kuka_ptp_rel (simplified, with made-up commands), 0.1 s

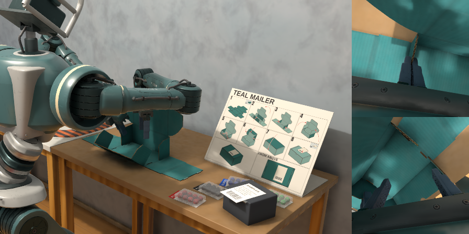R joints 84 25 -88 98 -96 90 -71, 446 -57 118, 2 1 -100, -58 -81 -2, 85. L joints 102 27 -125 111 56 -58 99, 488 104 61, 48 0 -88, -1 -100 0, 2. Torso joints 317. Base. Camera -687 -1159 684, 73 61 -31, 65 -76 4

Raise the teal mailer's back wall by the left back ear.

R: PTP_REL {A1 -0.35, A2 1.86, A3 0.39, A4 2.41, A5 -0.52, A6 0.05, A7 9.01}
L: GRIP(0.0)
